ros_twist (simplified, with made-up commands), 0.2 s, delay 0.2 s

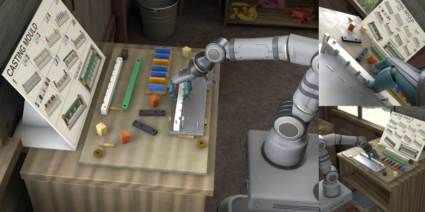R 412 -55 44, 1 1 -100, 100 -5 1, 11, tips 12 29 103, 19 52 105, 2 52 104. Base. Camera 360 1114 1112, 7 -72 -69, -100 -9 -1

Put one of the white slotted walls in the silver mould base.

twist: {linear: {x: 0.182, y: -0.054, z: 0.051}, angular: {x: 0.00, y: 0.00, z: 0.00}}
gripper: {position: 0.038}
thumb: {thumb_x: 0.001, thumb_y: -0.019, thumb_z: 0.002}
index: {index_x: 0.006, index_y: 0.003, index_z: 0.000}
middle: {middle_x: 0.008, middle_y: -0.005, middle_z: -0.001}
cmd_vel: {linear: {x: 0.000, y: 0.000}, angular: {z: 0.00}}
